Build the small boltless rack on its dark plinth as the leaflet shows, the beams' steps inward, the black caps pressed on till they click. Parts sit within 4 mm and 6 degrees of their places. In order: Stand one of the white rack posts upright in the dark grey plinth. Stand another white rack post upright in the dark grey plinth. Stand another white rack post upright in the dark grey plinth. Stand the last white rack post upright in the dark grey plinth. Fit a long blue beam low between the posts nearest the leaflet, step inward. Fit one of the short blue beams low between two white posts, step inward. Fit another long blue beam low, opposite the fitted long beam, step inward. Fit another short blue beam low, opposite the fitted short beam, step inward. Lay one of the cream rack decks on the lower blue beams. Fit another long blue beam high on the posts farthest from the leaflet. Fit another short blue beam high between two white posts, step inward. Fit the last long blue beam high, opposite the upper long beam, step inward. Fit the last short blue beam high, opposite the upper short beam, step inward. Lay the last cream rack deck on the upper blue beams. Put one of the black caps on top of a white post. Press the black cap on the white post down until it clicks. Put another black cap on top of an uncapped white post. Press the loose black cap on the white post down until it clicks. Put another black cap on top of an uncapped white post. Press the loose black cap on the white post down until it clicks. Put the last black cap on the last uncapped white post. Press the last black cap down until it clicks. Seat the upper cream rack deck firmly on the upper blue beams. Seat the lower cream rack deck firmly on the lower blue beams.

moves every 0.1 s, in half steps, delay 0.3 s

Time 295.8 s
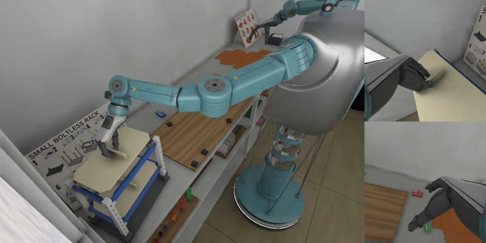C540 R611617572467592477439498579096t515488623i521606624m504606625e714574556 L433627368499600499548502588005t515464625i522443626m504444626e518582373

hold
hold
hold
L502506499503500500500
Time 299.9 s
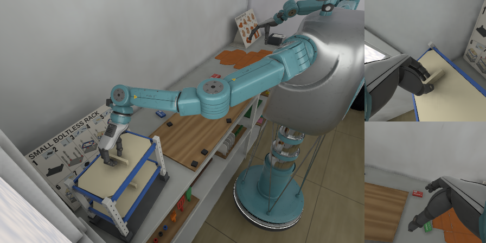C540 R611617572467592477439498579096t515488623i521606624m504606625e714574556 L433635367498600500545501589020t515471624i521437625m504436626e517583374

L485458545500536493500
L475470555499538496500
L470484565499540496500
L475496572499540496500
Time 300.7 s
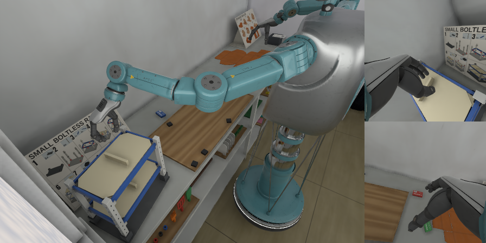C540 R611617572467592477439498579096t515488623i521606624m504606625e714574556 L427620386504600499579498562035t515478624i521428625m504428625e514581380

L514540596502540496500e497512510
L518544598502538496500e496512512
L522548600500538497500
L525554598500538497500
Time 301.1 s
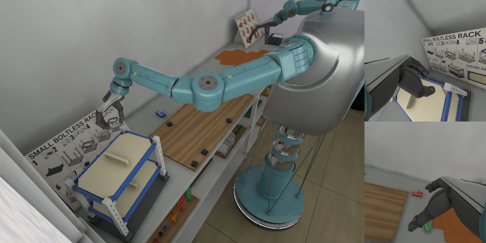C540 R611617572467592477439498579096t515488623i521606624m504606625e714574556 L428625404506600497593496537035t515478624i521428625m504428625e513584383

L527556596502536499500
L530558594502534499500
L532560590502534499500
L534562589502534499500
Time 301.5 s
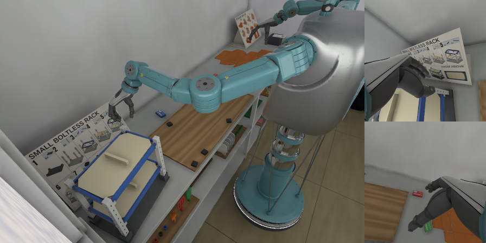C540 R611617572467592477439498579096t515488623i521606624m504606625e714574556 L433636425507600495599494510035t515478624i521428625m504428625e513589387

L535564588502534499500
L538566586502534499500
L541566582504534499500
L542568580504534499500e505528531
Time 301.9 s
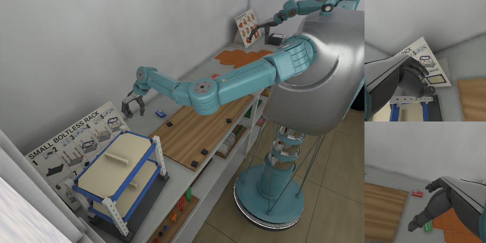C540 R611617572467592477439498579096t515488623i521606624m504606625e714574556 L439648444506600494599493485035t515478624i521428625m504428625e513595393

L545568578503534500500e504528534
L547568577504534502500e507530534
L552570571504536502500
L557568563506538501500
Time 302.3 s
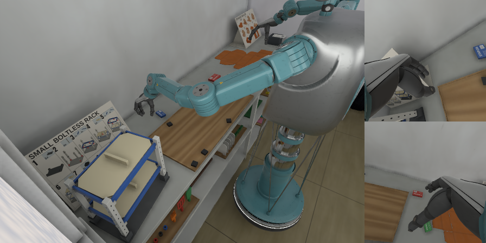C540 R611617572467592477439498579096t515488623i521606624m504606625e714574556 L449664464505600495591493458035t515478624i521428625m504428625e514602400

L563562551506540501500
L562556539504538502500
L551548530505534504500
L536540523507530503500
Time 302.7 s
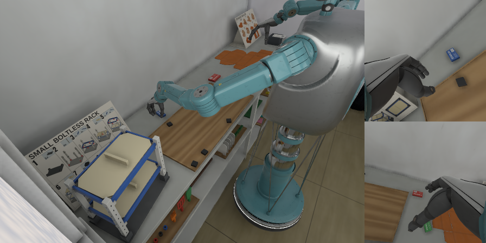C540 R611617572467592477439498579096t515488623i521606624m504606625e714574556 L459677476503600496578495438035t515478624i521428625m504428625e516608404

L522528517504522502500
L512520514503514500500
L507512507502508499500
L504506502500504500500
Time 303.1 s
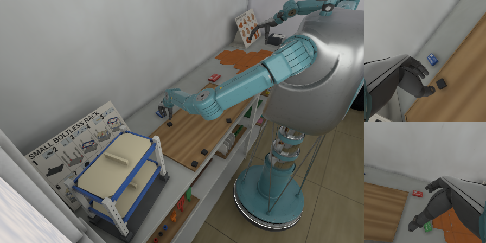C540 R611617572467592477439498579096t515488623i521606624m504606625e714574556 L469686482500600500561499421035t515478624i521428625m504428625e518612406

hold
hold
hold
L500518500500502500500
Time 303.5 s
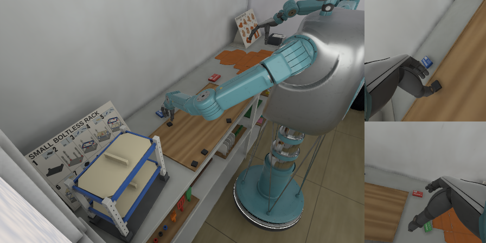C540 R611617572467592477439498579096t515488623i521606624m504606625e714574556 L470689484500600500557500418035t515478624i521428625m504428625e519613407

L499534498
L500544500500502500500
L499540498
L500532500
